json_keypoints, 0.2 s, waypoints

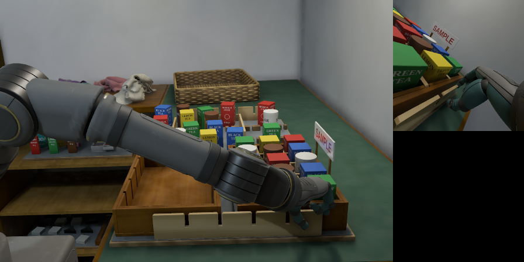R 652 42 53, 26 32 -91, 87 33 37, 20, tips 12 17 104, 13 62 105, 6 37 62. Base. Camera 478 -572 415, -3 95 -31, 100 2 -4
{"arm": {"points": [620.6, 3.4, 162.6, 634.7, 34.9, 46.0, 669.2, 48.1, 60.5], "thumb": [12.5, 16.8, 104.5], "index": [13.0, 61.7, 105.5], "middle": [5.5, 36.6, 62.2]}, "base": [0.0, 0.0, 0.000]}

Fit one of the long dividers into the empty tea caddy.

{"arm": {"points": [607.8, 3.5, 162.8, 621.3, 35.0, 46.1, 655.9, 48.4, 60.6], "thumb": [12.6, 16.6, 104.9], "middle": [5.4, 36.7, 61.6]}, "base": [-0.1, -0.1, 0.000]}
